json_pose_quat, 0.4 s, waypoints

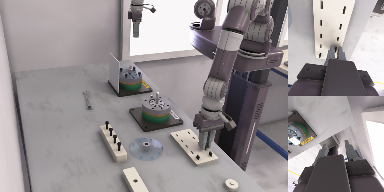R 348 -378 1053, 0 0 -100, -33 -94 0, 56. L 400 404 884, 1 0 -100, -100 1 -1, 14. Base. Camera 978 1084 1527, -38 -79 -47, -91 41 6
{"right": {"position": [0.348, -0.378, 1.053], "rotation": [0.001, 0.986, -0.169, 0.000], "gripper": 0.056}, "left": {"position": [0.400, 0.404, 0.884], "rotation": [0.004, -0.705, 0.709, -0.001], "gripper": 0.014}, "base": [0.000, 0.000, 0.000]}

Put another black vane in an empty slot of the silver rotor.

{"right": {"position": [0.348, -0.379, 1.054], "rotation": [0.001, 0.987, -0.164, 0.001]}, "left": {"position": [0.399, 0.405, 0.884], "rotation": [0.000, -0.705, 0.709, 0.002], "gripper": 0.000}}
